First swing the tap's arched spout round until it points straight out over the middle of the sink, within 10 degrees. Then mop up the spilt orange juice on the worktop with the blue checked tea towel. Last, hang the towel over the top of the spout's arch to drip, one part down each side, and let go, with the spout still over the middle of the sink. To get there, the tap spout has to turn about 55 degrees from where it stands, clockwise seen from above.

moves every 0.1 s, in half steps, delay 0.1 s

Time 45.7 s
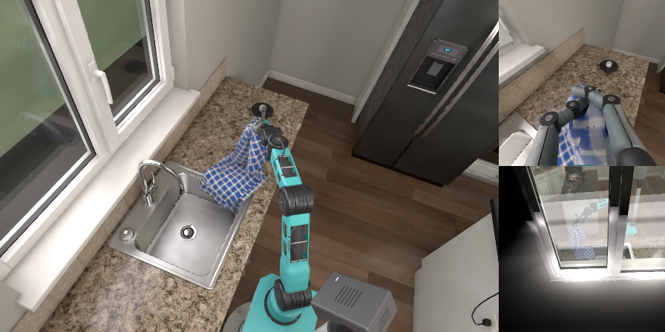C551 R536757511481553583598500522000t500500619i519495618m500514626r481504623

R500606500486500496500
R500608500487500498500
R500608500490500498500
R502606499493500498500
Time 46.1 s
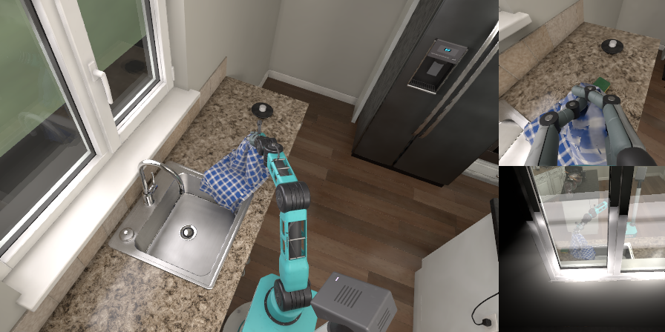C551 R536781511482561577598500522000t500500619i519495618m500514626r481504623

R500608497494500500500
R500608497t500514491i500501501m500481492r500489495
R500606500497500500500t500509495i500504502m500484494r500493497
R500600500496500498500t500505498i500506503m500486495r500495498
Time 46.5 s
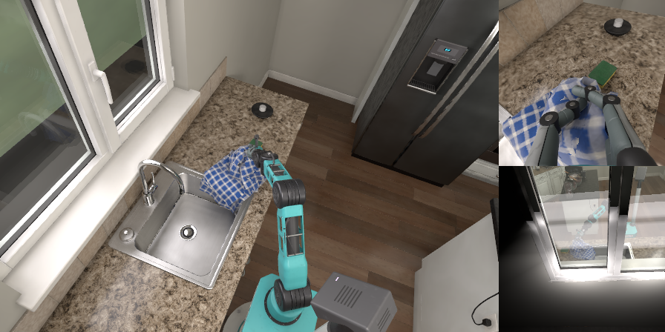C551 R536805511483563576597500522000t500500619i519496619m500514626r481504623

R500594500
R499578498
R500564500r500494497
R502552499
